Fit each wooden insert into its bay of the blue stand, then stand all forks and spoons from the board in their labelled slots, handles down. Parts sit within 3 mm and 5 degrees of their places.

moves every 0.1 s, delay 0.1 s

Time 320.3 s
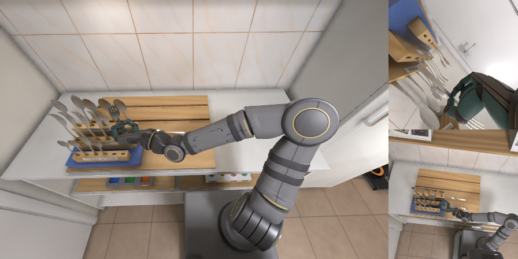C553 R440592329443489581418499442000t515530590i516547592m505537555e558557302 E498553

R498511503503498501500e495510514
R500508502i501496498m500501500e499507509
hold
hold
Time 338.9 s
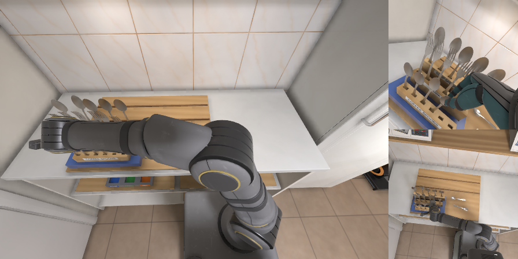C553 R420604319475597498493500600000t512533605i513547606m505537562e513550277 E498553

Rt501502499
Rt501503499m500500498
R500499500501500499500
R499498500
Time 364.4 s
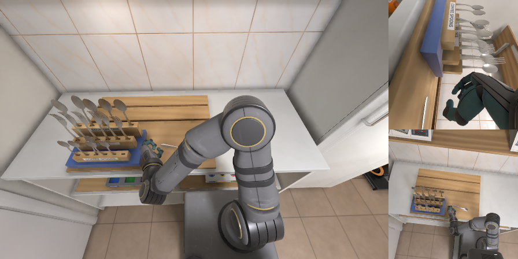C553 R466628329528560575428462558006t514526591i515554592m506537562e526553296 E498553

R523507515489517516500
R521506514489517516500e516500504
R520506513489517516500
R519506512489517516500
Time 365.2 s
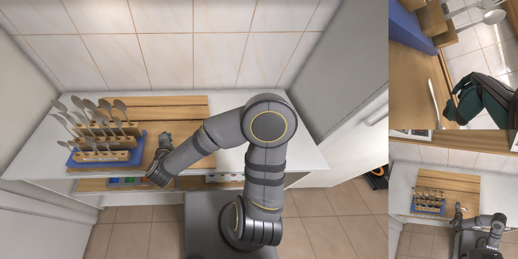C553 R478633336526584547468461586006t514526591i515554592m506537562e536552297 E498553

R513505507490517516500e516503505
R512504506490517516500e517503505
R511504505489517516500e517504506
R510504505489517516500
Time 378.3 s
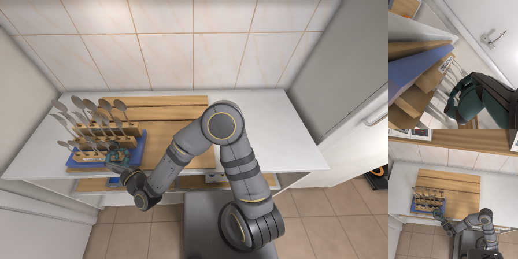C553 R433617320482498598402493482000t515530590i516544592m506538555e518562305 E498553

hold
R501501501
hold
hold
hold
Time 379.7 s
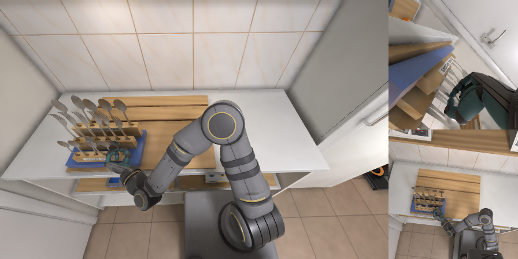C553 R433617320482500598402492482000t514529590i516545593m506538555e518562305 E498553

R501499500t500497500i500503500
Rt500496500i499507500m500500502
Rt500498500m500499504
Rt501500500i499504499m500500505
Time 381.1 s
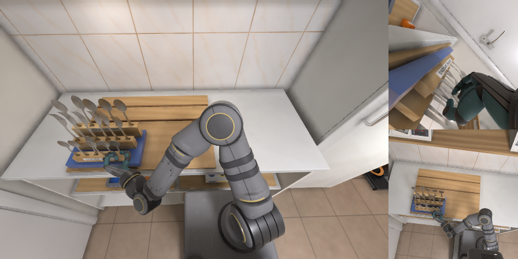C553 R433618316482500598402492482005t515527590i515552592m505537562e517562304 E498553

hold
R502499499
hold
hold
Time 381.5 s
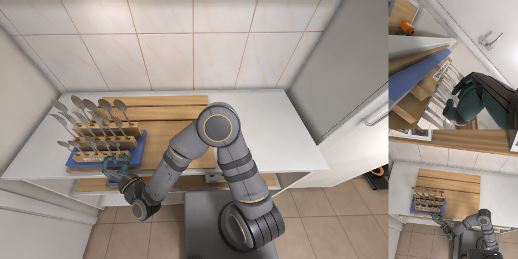C553 R433618314482500598402492482005t515527590i515552592m505537562e515562304 E498553

B500501500
B500509500
B500523500
B500539500
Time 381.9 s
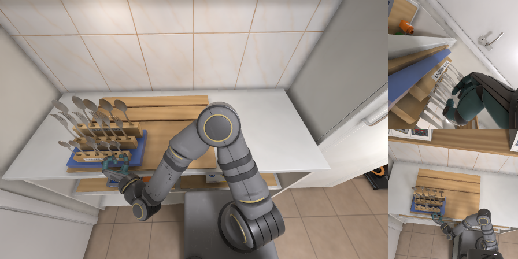C553 R432617314482500598402492482005t515527590i515552592m505537562e515562303 E498553

B500551499
B500557499
B500557499
B500551500
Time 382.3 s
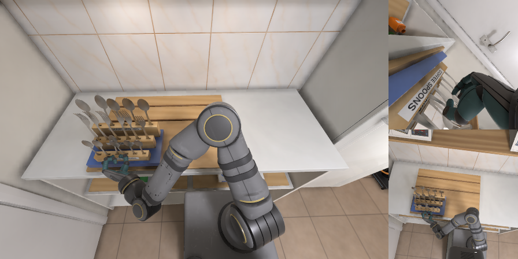C553 R431620314481500598402492481005t515527590i515552592m505537562e516565304 E498553

B500539500
B500524500
hold
hold
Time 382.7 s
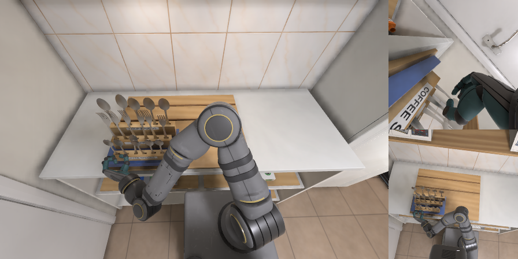C553 R433622313482500598402492482005t515527590i515552592m505537562e516567303 E498553

hold
hold
hold
hold
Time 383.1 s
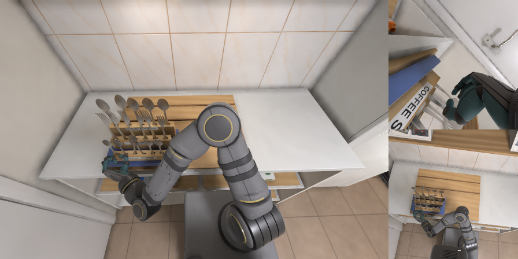C553 R432622313482500598402492482005t515527590i515552592m505537562e515567303 E498553

hold
R501499491
R502499482
R502499477
R502500479
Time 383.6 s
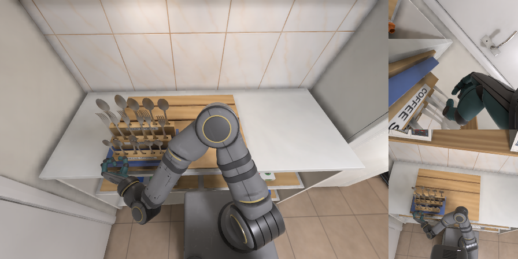C553 R433622310482500598402492482005t515527590i515552592m505537562e514567303 E498553

hold
R501499493
hold
R501499499
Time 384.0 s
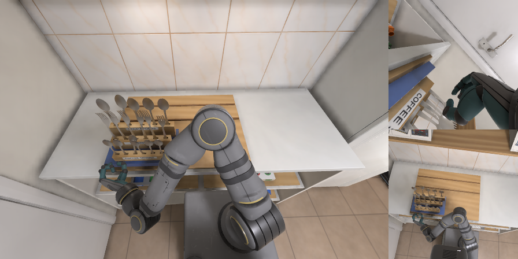C553 R433623306482500598402492482005t515527590i515552592m505537562e511567302 E498553

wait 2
Rt500500501i500501502
Rt500494507i498508509
Rt500483514i497522514
Rt501469513i498531510
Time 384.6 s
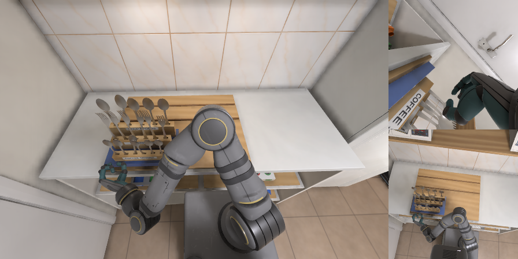C553 R433622306482500598402492482008t515526592i514554595m505537562e511567302 E498553

Rt499471507i500527503
Rt498480500
Rt498490498
Ri500502499
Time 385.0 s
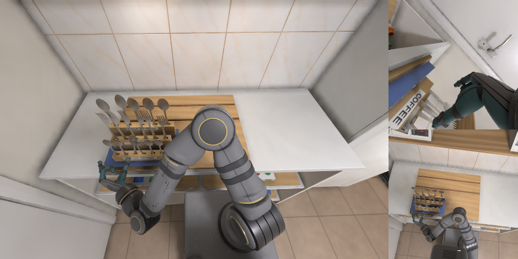C553 R433622306482500598402492482055t514494605i513587604m505537562e511567302 E498553

hold
R501494503498501500500t499508501i500495501
R501484506495503501500t499514501i500490501e513492500
R501470509490506502500t500515501i500489500e523486498
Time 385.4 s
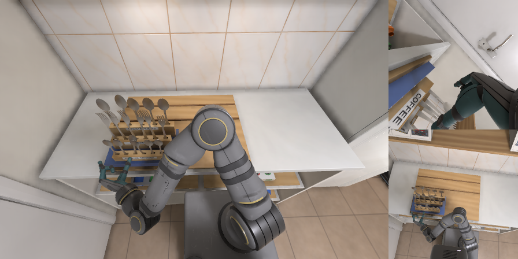C553 R433622306482501598402492482057t513491604i513585605m505537562e511567301 E498553

R502458511485510503500t500511500e530482495
R501452510482512504500t500510500i500493499e531482494
R501451510480514505500t500512500i500489500e526486495
R500454511479515506500t500511500i500488500e519492498
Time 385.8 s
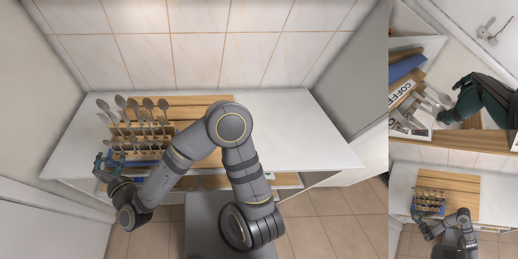C553 R433612309490513599401488492035t513508605i513573605m505537562e519563300 E498553

R500458512479516507500t500509500i500488500e512496501
R500462514480516508500t500499500i500498500e505499502
R500466516481517509500t500503499i500494499m500500499e500501503
R500470517482518509500t500501500i500497500m501500500
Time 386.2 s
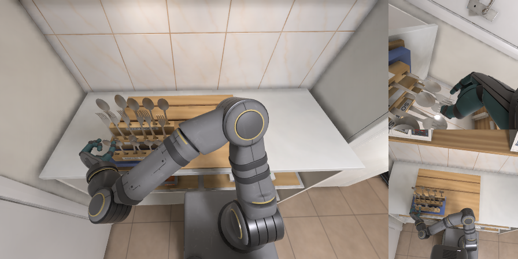C553 R433600312504534594402482511018t513518605i513561605m505537562e524561300 E498553

R500473519482518510500t500505500i500496500
R500476520482518510500t500501500i500499500m500500501
R500478521483518511500t500507499i500494499m500500499
R500480522484518511500t500502500i500498500m499500500
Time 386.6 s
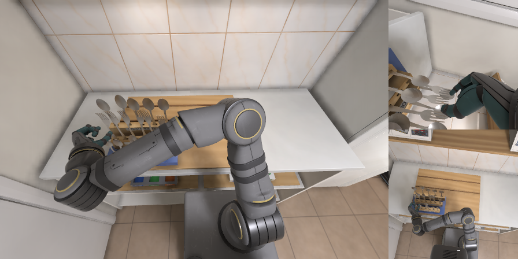C553 R433592317517553583409477533014t513520605i513557605m506537562e523562301 E498553

R501481523484519511500t500505499i500495499m500500499
R501483524484519512500t500499500i500502500m500500501
R501485525485519512500
R501487525485519512500
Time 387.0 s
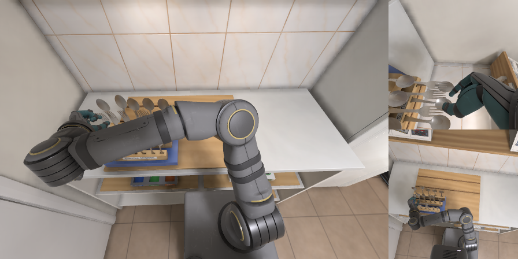C553 R433587323525569568420475555009t513524604i513554605m505537561e520563301 E498553

R502488526486519512500
R502489526486519513500
R502491527486519513500e485511503
R503492528486520513500
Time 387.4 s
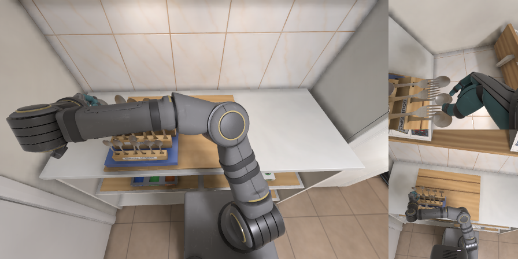C553 R433583330527582551436476573012t513522604i513556605m505537562e516565302 E498553

R503494528486520513500
R504495528487519514500
R504496528487519514500
R505497529487519514500
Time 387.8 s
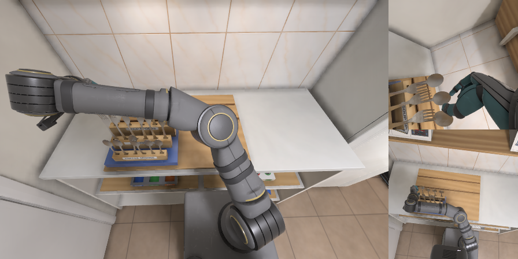C553 R434581338524592532457481588012t513522604i513556605m505537562e511568302 E498553

R505499529487519515500
R505501527487519515500
R506503525488519515500
R506508520488517514500
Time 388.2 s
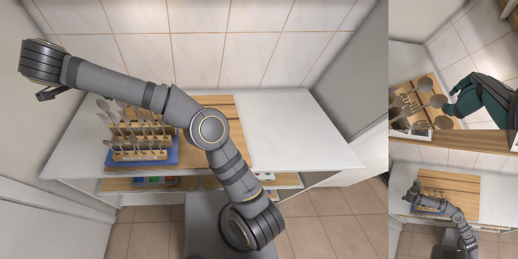C553 R435581346514598514478489597012t513522604i513556605m505537562e507571302 E498553

R505514514490514511500
R504518509493509508500
R503520505496505505500
R502517502
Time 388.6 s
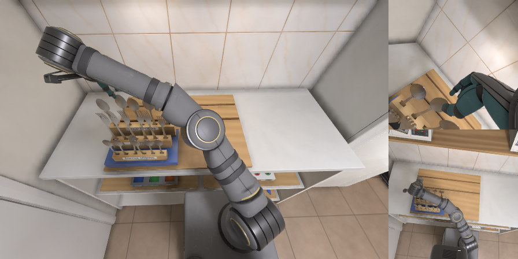C553 R435585351502600502495498600012t513522604i513556605m505537562e506573304 E498553

R502511501499501501500
R501505500
hold
hold
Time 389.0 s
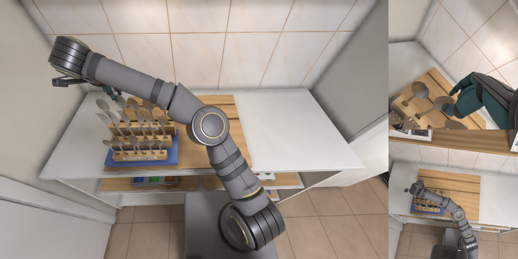C553 R436589351500600500497500600012t513522604i513556605m505537562e509574306 E498553

hold
R502499498t500502500i500499500
R503499497t500504500i500497500
R503499497t500504500
Rt500504500i500497500
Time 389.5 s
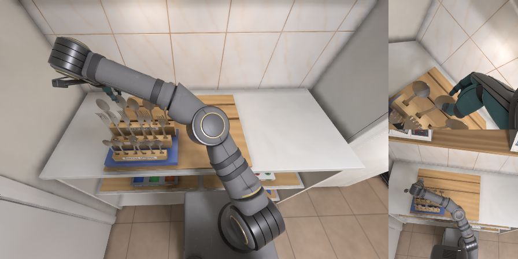C553 R436589351500600500497500600010t513524604i513555605m505537562e509574307 E498553

Rt500504500i500497500
Ri500497500
Rt500503500i500497500
Rt500504500i500497500
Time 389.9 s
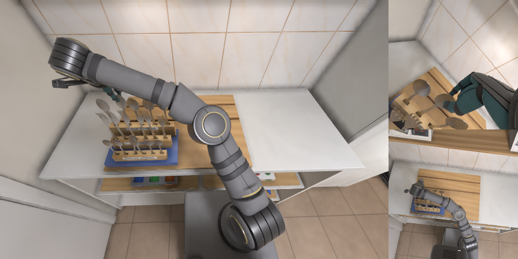C553 R436589350500600500497500600004t513528604i513552605m505537562e510574307 E498553

Ri500496500
Rt499504500
Rt499504500i500496500
Rt500504500i501496500
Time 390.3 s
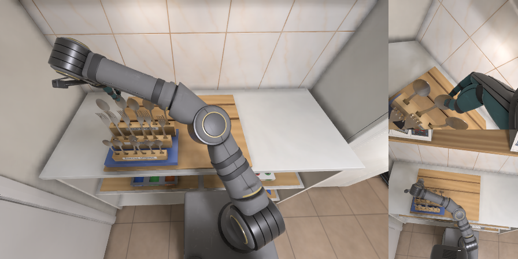C553 R436589350500600500497500600000t513532604i513548605m505537562e510574307 E498553

Rt500501500i500499500
Rt500501499i500498499m500500499
Rm500500498
R501499499501500500500t501504499i501496499m500500497
R501497498502500500500
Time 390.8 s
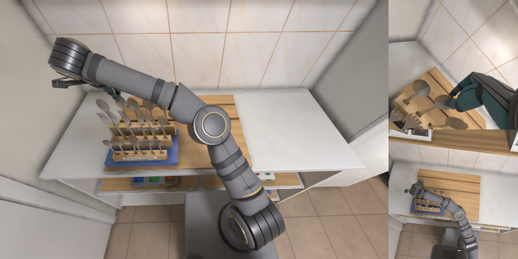C553 R436589350500600500497500600000t513533604i513547605m505537562e509574307 E498553

R501497497503500500500
R500497496505500500500
R500497494506500499500
R500498493507500499500
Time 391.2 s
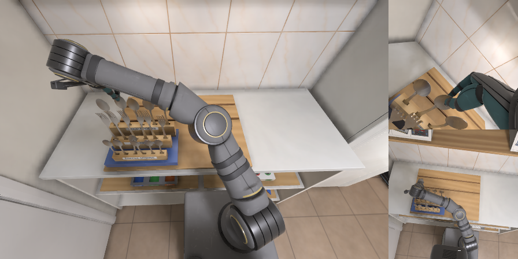C553 R436589349500600503497497600000t513533605i514547606m505537559e510573307 E498553

R500498492508500499500
R500499492508500499500
R499499493507500499500
R499500493506500499500
